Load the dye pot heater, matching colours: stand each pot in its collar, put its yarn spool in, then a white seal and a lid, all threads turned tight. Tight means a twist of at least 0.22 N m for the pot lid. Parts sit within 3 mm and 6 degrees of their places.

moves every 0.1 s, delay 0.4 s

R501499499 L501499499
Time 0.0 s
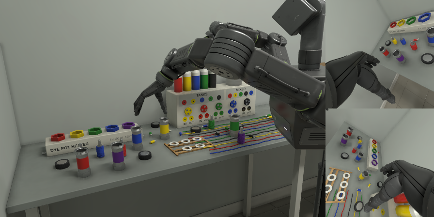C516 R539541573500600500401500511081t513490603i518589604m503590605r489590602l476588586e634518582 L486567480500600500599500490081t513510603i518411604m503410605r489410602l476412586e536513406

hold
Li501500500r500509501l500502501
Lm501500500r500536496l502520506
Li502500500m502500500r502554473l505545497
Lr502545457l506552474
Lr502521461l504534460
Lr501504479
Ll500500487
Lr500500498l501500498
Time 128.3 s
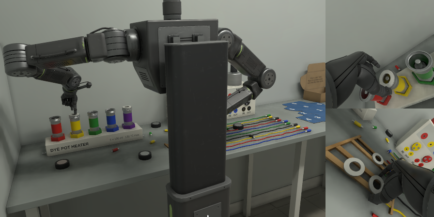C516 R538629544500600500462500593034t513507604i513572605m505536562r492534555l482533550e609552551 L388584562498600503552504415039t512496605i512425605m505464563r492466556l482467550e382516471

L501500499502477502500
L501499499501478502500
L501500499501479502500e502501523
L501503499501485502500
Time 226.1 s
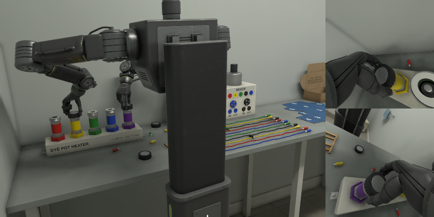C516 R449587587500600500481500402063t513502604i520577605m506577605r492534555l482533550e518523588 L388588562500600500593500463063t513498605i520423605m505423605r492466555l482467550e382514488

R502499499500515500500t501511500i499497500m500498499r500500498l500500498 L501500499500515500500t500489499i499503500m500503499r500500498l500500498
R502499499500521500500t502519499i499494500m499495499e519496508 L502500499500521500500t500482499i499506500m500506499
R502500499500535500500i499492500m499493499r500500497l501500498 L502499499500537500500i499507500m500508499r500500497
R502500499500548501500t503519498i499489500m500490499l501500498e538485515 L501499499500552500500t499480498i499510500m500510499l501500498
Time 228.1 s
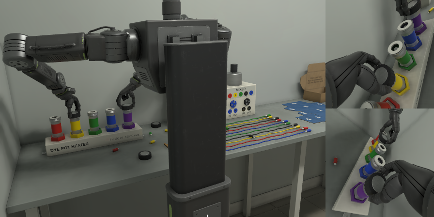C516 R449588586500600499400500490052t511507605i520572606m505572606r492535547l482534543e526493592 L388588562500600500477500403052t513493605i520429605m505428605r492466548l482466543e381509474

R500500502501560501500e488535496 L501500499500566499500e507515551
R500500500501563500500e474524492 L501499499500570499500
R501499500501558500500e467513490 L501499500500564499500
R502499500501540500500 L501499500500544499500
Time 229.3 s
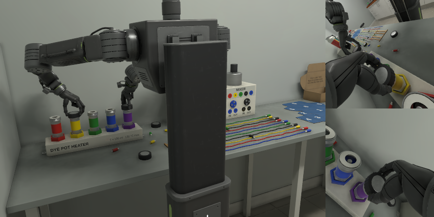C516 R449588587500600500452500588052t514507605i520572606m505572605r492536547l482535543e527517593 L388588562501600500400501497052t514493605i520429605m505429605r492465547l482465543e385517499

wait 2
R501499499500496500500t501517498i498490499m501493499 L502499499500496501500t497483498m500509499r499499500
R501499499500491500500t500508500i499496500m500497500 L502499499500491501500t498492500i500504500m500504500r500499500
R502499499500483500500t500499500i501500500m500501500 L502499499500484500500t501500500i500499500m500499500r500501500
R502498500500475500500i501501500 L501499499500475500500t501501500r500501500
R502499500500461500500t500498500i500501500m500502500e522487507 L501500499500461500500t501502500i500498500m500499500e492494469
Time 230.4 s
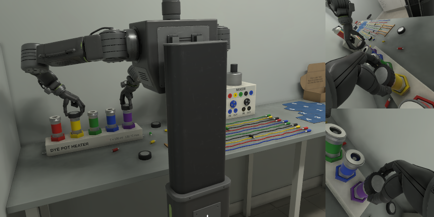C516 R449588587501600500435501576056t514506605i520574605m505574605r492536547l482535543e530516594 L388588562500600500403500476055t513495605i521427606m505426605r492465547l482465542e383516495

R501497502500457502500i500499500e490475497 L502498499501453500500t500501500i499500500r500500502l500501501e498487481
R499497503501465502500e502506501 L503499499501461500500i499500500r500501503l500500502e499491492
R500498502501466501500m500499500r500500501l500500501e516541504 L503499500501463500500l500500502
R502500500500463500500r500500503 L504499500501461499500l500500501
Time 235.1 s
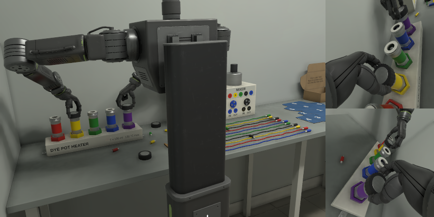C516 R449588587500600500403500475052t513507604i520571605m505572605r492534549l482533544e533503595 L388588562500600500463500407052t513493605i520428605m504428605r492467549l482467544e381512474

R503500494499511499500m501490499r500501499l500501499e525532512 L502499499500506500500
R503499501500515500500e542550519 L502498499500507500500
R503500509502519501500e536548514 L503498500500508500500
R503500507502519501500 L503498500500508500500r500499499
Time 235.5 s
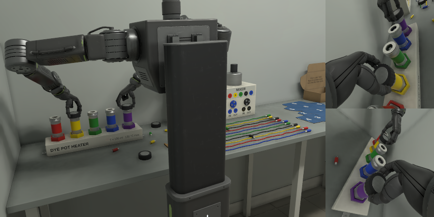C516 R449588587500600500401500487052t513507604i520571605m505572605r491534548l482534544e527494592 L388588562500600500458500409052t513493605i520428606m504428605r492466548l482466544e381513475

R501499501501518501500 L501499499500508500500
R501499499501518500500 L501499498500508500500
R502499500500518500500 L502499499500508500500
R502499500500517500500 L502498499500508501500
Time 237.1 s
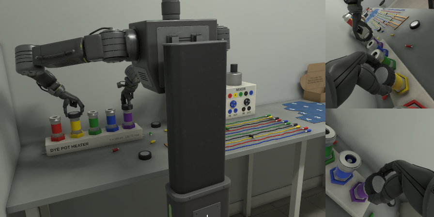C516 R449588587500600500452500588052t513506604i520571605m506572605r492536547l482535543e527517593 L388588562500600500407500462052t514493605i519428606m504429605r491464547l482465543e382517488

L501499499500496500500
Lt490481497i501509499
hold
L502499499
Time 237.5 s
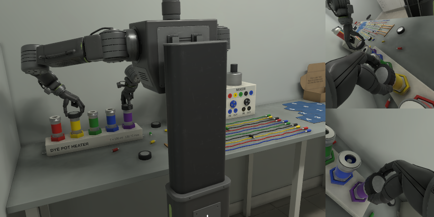C516 R449588587500600500453500588052t514506604i520571605m506572605r492536547l482535543e527518593 L388588562500600500401500483052t517493605i519428606m504429605r491464547l482465543e383517495

Rt500519498m500490498
L502499500500505500500
L502499500500511500500
L502499499500513500500
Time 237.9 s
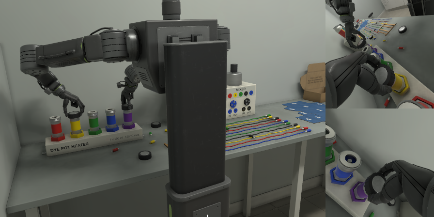C516 R449588586501600500453500588052t514506604i520571605m505572605r492536547l482535543e527518593 L388588562500600500402500478052t514493605i520428605m505428606r491464547l482465543e383517494

L502499499500510500500
hold
hold
hold
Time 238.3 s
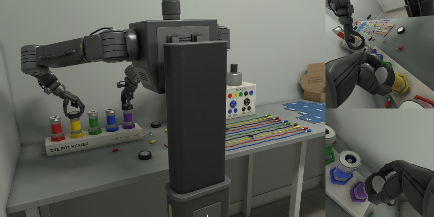C516 R449588587501600500453500588052t514506604i520571605m506572605r492536547l482535543e527518593 L388588562501600500401501484052t513493605i520428605m505428606r491464547l482465543e383518495

Rt500515499i499493500m500493499 Lt496486499i500507500m501506499
Rt500505500i500498500m500497500 Lt498495500i500502500m501502500
Rt500499500i500501500m500501500 Lt500501500i500499500m500499500
Rt500499500i500501500m500501500 Lt500501500i500499500m500499500
Rt500498500i500502500m500502500 Lt500502500i500498500m500498500
Rt500498500i500502500m500502500 Lt500502500i500497500m500498500
Rt500495500i500506500m500505500r500499501l500499501 Lt500505500i500495500m500494500r500501501l500500501
Rt499496500 Lm501495500r500502503
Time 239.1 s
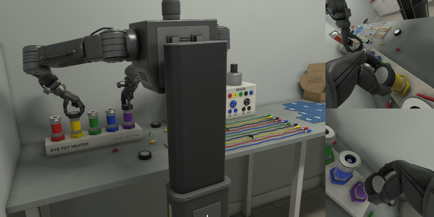C516 R449588587501600500453500588054t514505604i520572605m506573605r492536547l482535543e527518593 L388588562501600500401501489054t513494605i520427605m504428606r491464547l482465543e384518496

Ri500503500r500498505l500498504 Lt500503500r500501505l500502504
Rr500499504 Lr500501504l500501503
R501498499l501498503 L501497499l501501505
R501492499r500501503l501500504e497490500 L502490499r500500502
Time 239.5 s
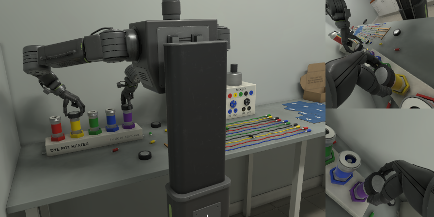C516 R449588587501600500453500588059t514504604i520575605m506575605r492536547l482535543e527518593 L388588562501600500400501490059t513496605i520425605m504426606r491464547l482465543e384518497

R503484498e497478501 L503482498l501501502
R506476492r500500503e497470501 L510474495500498500500r500500502l500500501
R512472485499501500500l500500501 L520473490500495500500r500500502l500500501
R525476475499502500500e500455499 L536478483500490500500l500500501
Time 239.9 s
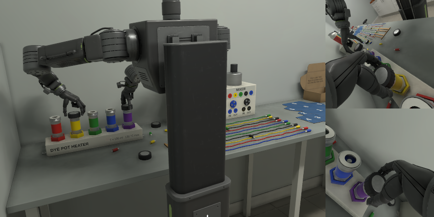C516 R449588587501600500453500588066t513500604i520579605m506579605r492534551l482533547e527518593 L388588562501600500400501490066t513500605i520422605m505421606r492466552l482466547e384518497

R540483469500503500500r500499501e501451497 L551490476500487500500
R554497472500503499500e509460499 L559504472500484500500r500500501
R562508480500503499500e526490506 L562516470500484500500
R564520492500503499500e537509511 L562524471500484500500
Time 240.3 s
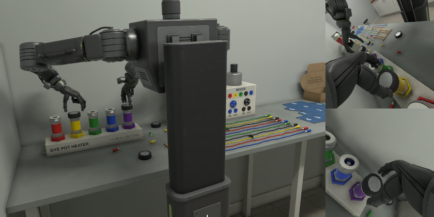C516 R450583585500600500453500588066t513500604i520579605m506579605r492535554l482533550e526509593 L389583561501600500401501489066t513500605i520422605m505421606r492466554l482467549e383514493

R564527501e544518512 L561529472500484499500
R563531507499503500500e545518509 L561532473500484499500
R561532509e547518506 L560532472500484499500
R560532511e549516503 L559533471500484499500
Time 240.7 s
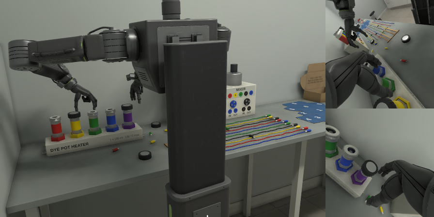C516 R465579576500600500456500590066t513500604i520579605m506579605r492533555l482533550e530497594 L407581553499600500404499472066t513500605i520422605m505421606r492466555l482467550e381513480

R559533513500502499500e552518501 L558533471501485499500
R558533516 L559534471501485499500
R558533518 L559534472500486499500
R557534519500501500500e583538478 L559535473500485499500
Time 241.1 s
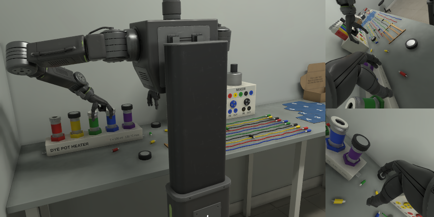C516 R486588578500600500458500591066t513500604i520579605m506579605r492533556l482533550e545503598 L428592545499600499411499455066t513500605i520422605m505421606r492466555l482467550e381515475

R557533520500502500500e589541468 L557535474501485500500
R558534521e586538460 L555534475502484500500
R558533523e567526459 L551532477502485500500
R554532522501501500500e554519461 L541527481501488500500
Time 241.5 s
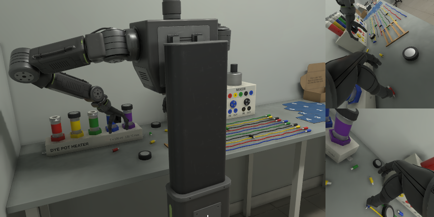C516 R503598583500600499460501592066t513500604i520579605m506579605r492533556l482533550e563509597 L444602536499600499419499441066t513500605i520422605m505421606r492466555l482467550e382523478

R549529522e543515464 L529521486501491500500
R540524518501501500500e530511472 L516512492
R530517513
R517510507
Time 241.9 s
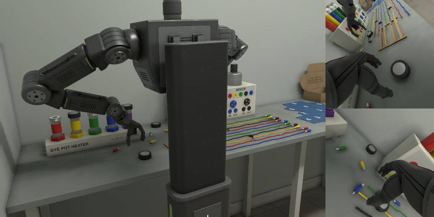C516 R524611592500600499461501592066t513500604i520579605m506579605r492533556l482533550e591521587 L466615527499600499432499427066t513500605i520422605m505421606r492466555l482467550e389543478

hold
hold
hold
L500500498
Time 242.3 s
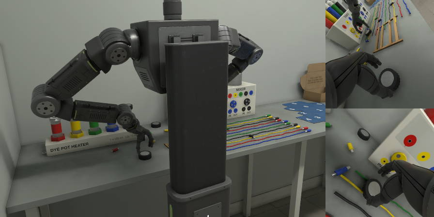C516 R539620599500600499462501593066t513500604i520579605m506579605r492533556l482533550e604525577 L474621524499600500438500422066t513500605i520422605m505421606r492466555l482467550e395552477

hold
R500499499
hold
hold
R498499499 L498500499
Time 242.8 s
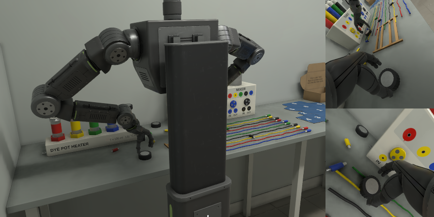C516 R540621600500600500462500593066t513500604i520579605m506579605r492533556l482533550e604526576 L474621524499600500438500422066t513500605i520422605m505421606r492466555l482467550e395552477

hold
hold
L499500499
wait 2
R500504499 L500504499500499499500
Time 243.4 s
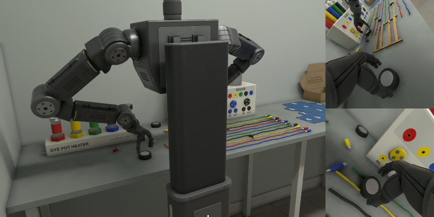C516 R540621600500600500462500593066t513500604i520579605m506579605r492533556l482533550e604526576 L474621524499600500437500422066t513500605i520422605m505421606r492466555l482467550e394552476

R500508499 L500509500
R500513499 L500514500
R500515498 L500516500
R500514499 L500515499
R500512498 L500513499
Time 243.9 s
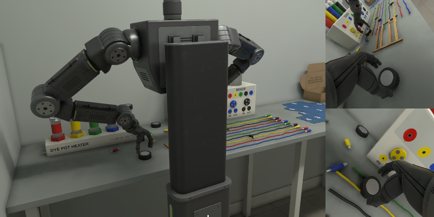C516 R540622600500600500462500593066t513500604i520579605m506579605r492533556l482533550e604526576 L473622524500600500438500422066t513500605i520422605m505421606r492466555l482467550e394552476

R500507499 L500508499
hold
hold
hold
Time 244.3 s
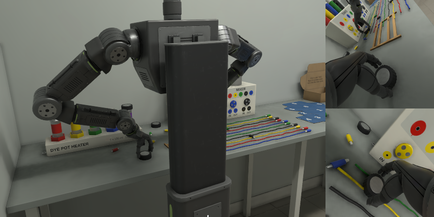C516 R540627600500600500462500593066t513500604i520579605m506579605r492533556l482533550e602529577 L473627524500600500438500421066t513500605i520422605m505421606r492466555l482467550e396554476

Rt500503500i500497500m500497500 Lt500498500i500503500m500502500
Rt500509500i500491500m500492500 Lt500492500i500509500m500508500
Rt500512500i500487500m500488500 Lt500489500i500512500m500512500
Rt500508500i500493500m500492500 Lt500489500i500511500m500512500
Rt500505500i499499500m500500499 Lt500498500i500501500m500500499
Rt501513500i499497500m499498499r500500498l500500498 Lt501490500i499502500m500501499r500500498l500500499
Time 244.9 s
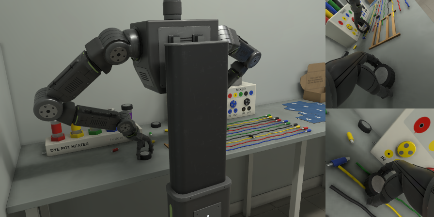C516 R540628600500600500462500593065t513500604i520578605m506578605r492533556l482533550e601530577 L473628524500600500438500421066t513500605i520422605m505422606r492466555l482467550e396555476

Rt501520499i499494500m499494499 Lt501482499i499505500m500504499l501500498
Rt501518499i499492500r500500497l501500498 Lt501481499i499508500m500507499r500500497
R500498499t501518498i499489500m500490499l501501498 L500498499t501481498i499511499m500510498l501500498
R499492498r500500498 L499492499i499512499r500500498l500500498
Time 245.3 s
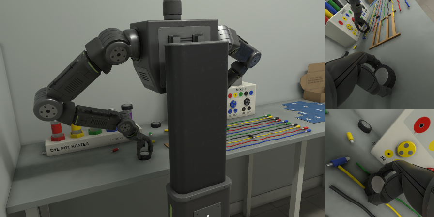C516 R540628600500600500462500593055t513505604i520572605m506573605r492533555l482533550e601530577 L473628524500600500438500421055t513496605i520429605m505429606r492466555l482467550e396555476

R498483497501499500500r500500498l500500498 L498483501500499500500r500500498l500500498
R492475493501496500500r500500498l500500498 L494475505500497500500i499511499r500500498l500500498
R486471488500492500500 L489468512500493500500
R476469480500486500500t500519498i499490499r500500498l500500498e502489501 L479465522500489500500m500509499r500500498l500499498
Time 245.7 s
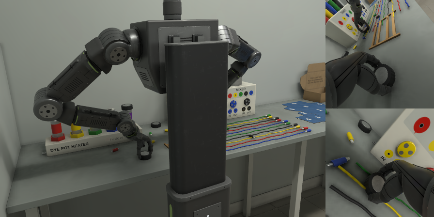C516 R540628600500600500462500593052t513508605i520572606m505573605r492533552l483533547e601530577 L473628524500600500438500421052t513493605i520428605m505428605r492466552l483467548e396555476

R467470474500481500500e497490506 L470462530500484500500
R461471471500477500500e494493508 L462461535500481500500
R459472471500476500500r500501498l500501499e492498508 L458460537500479500500r500499498l500499499
R459472472500476500500 L456460536500478500500
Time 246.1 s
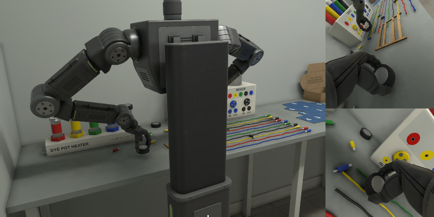C516 R538621598500600500459500591052t513507605i520572606m505572605r492533551l482533545e604527576 L472621526500600500441500419052t513494605i520429605m505429605r492467550l482467546e394552476

R458472474500476501500 L455460534501478500500
R458473476500476501500 L453461531501478501500
R458474478500476500500m501491499r499501499l500501499 L451461529501477501500e490472497
R457475479500476500500 L449462527500476501500r500499499l500500499
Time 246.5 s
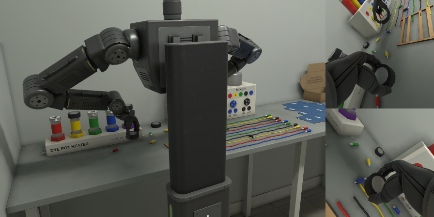C516 R526612589500600500438500579052t512507605i520572605m505572605r492533549l482534544e602524578 L460608537501600499458500409052t513494605i520429605m505429605r492466549l482466544e389544476

R457475481500475500500 L448462525500476500500
R457476483499476501500e461481525 L447463521500476500500
R457476485499476501500e458478524 L446464518500476500500
R456477487500476500500 L445469515501476501500
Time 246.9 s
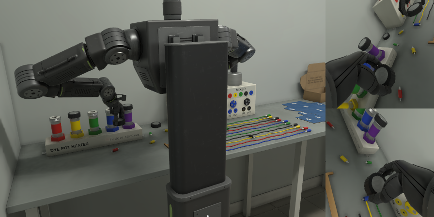C516 R510602580500600501417500556052t512507605i520572605m505572605r492535547l482535543e596523583 L442594549500600500487500401052t513494605i520429605m505429605r492466548l482465543e385535474

R456477489500476500500 L444475512500476501500
R456477492500476500500 L443482508500476501500
R456478493500476501500 L442487505500476501500
R456478495500476501500e443457508 L441493502501476501500
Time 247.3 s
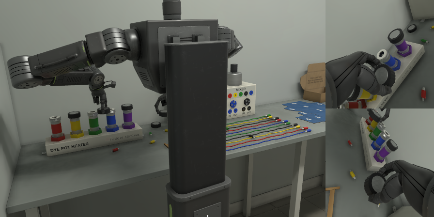C516 R498595575500600500406500533052t512507605i521572605m505572605r491535547l482535542e583518591 L426583555501600500511499401052t513494605i520429605m505429605r492465547l482465543e383526472

R455479496500476501500t502519498r500501500 L440498500501476501500
R455479498499476500500 L439502496500476501500
R454481500500477500500e421438482 L440504493500477500500
R458483503502481501500e450472489 L448506492500480500500
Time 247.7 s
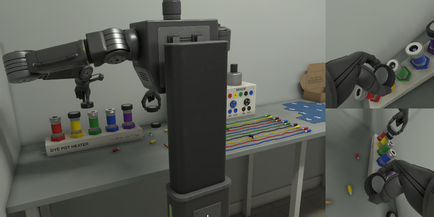C516 R481587571500600500400500502052t512507605i521572605m505572605r491535547l482535542e567508597 L403576559500600499542499409052t513494605i520429605m505429605r492465547l482465543e382521469

R466485505501484501500e493530505 L458507491500484501500
R475488504500486501500 L468508493500487501500
R479491506498484500500 L475509494500489501500
R471494507499481501500 L479512495500491501500
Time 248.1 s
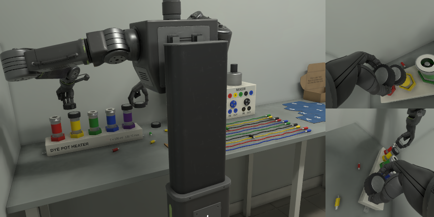C516 R465580570501600500404501474052t512507605i521572605m505572605r491536547l482535542e543489595 L383577557501600500565499424052t513494605i520429605m505429605r492465547l482465543e383520466

R459498508500478501500 L482512494500493501500
R453501509500476501500 L489509495
R453505511500476500500
R456510513500477501500
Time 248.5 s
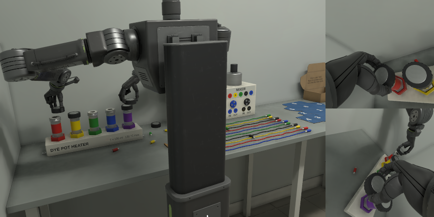C516 R455577572500600500410500457052t512507605i521572605m505572605r491536547l482535542e541498596 L371580555501600500576499435052t513494605i520429605m505429605r492465547l482465543e383519465

R463513512500480501500
R472515510501484501500
R482513506501489501500 L502498500
R491508503
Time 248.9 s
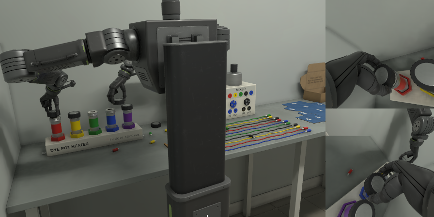C516 R439577575501600500425500434052t512507605i521572605m505572605r491536547l482535542e529513594 L367583553500600500579500439052t513494605i520429605m505429605r492465547l482465543e383520465

hold
hold
hold
hold
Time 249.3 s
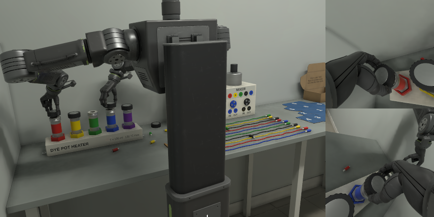C516 R429582578500600499438499422052t512507605i521572605m505572605r491536547l482535542e513522585 L367583554500600500579500439052t513494605i520429605m505429605r492465547l482465543e383520465

hold
R502499499
R503499499 L502498499
L503498499
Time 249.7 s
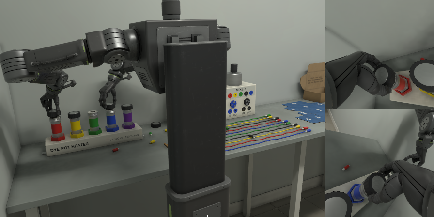C516 R428583578500600499438499421052t513507605i521572605m505572605r491536547l482535542e512523584 L367583554500600500579500439052t513494605i520429605m505429605r492465547l482465543e383520465

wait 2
Lt500481498i498510499m501508499r499499500
hold
R502499499
R502501499 L501501500
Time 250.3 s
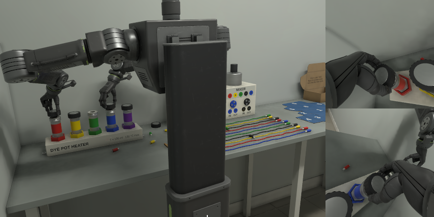C516 R428583578500600500438499421052t513507605i521572605m505572605r491536547l482535542e512523584 L367583554500600500579500439052t513494605i520429605m505429605r492465547l482465543e383520465

R502504499 L501505501
R502506499t503519498i498490500e497510496 L501507501
R502507499500501499500e498512495 L501507500501501500500
R502506499500507499500e504512499 L502505499501507500500
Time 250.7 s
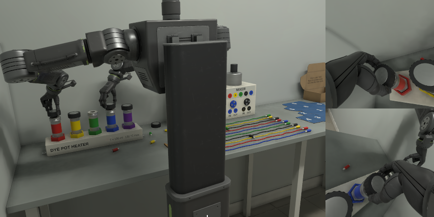C516 R428583578500600500438499421052t513507605i521572605m505572605r491536547l482535542e512523584 L367583554500600500579500439052t512494605i520429605m505429605r491464547l481465543e383520465

R502504499500515500500e512510504 L502504499500514500500
R502503499501520501500t500519498i498490499 L502503499500520500500
R502502499501524501500 L502503499500524500500
R502503500501533500500 L502503499500535500500
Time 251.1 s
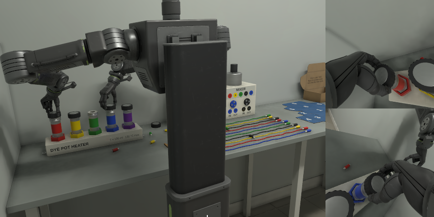C516 R428585578500600500438500421052t514507605i520572606m505572605r491536547l482535542e512525584 L367585554500600500579500439052t512494605i520429605m506429605r491464547l481465543e383521466

R502501500500544500500 L502501499500546500500
R502501499500551500500 L501500499500553500500
R503501498499552500500e509481508 L500500499501555500500
R502501498499553501500e504499502 L500500500501556500500e498505514
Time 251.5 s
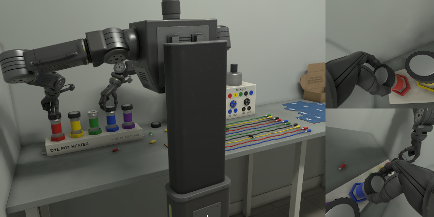C516 R428587578500600500424500435052t514507605i520572606m505572605r491536547l482535542e517527586 L367587554500600500565500424052t512494605i520429605m506429605r491464547l481465543e383520463

R502501499499555501500 L501500500501559500500
R501501500500558501500 L502499500501562500500
R500501500501560501500 L502500500501563499500
R500500500501555500500e477515485 L502499500500558499500
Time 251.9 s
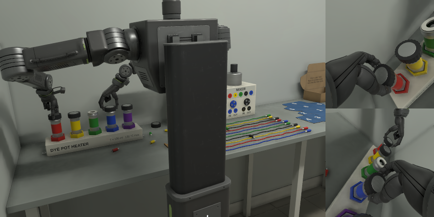C516 R429587578501600501401501483052t513507605i520572605m505572605r491536547l482535542e521519590 L367587554500600499515499401052t512493605i520428605m505428605r491464547l481465543e383518462

R501500499501545500500 L503499500500547499500
R501500500501535500500 L503499499500537499500
R502500499501529500500 L503500499499531499500e504500535
R502500500500526499500 L503500499499527500500e502488534
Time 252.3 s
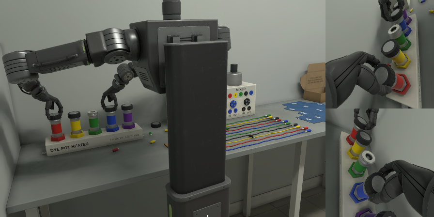C516 R429587578500600499411500546052t512507605i520572605m505573605r491536547l482535542e520524589 L367587554499600500448499414052t513493605i520428605m506428605r491464547l481465543e382522471

R502500500500518499500 L502499500499519500500
R502500500500510499500
Rt500518498 L502499499499504500500
hold
